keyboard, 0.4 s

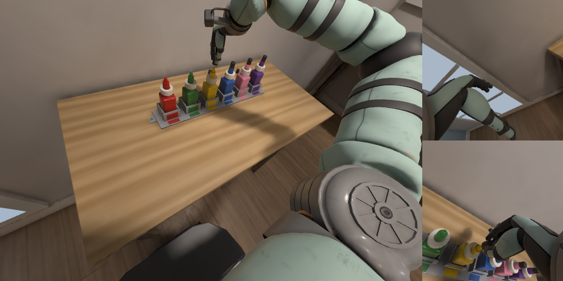R 53 227 446, -1 100 0, -22 0 98, 10, tips 13 27 105, 18 50 105, 3 49 106. L -487 121 -45, 0 100 0, 77 0 -64, 81, tips 13 10 103, 18 -89 104, 3 -90 105. Base. Camera 406, 14 83 55, 99 -17 0

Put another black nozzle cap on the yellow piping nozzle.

R> f12 w2 l1 x10
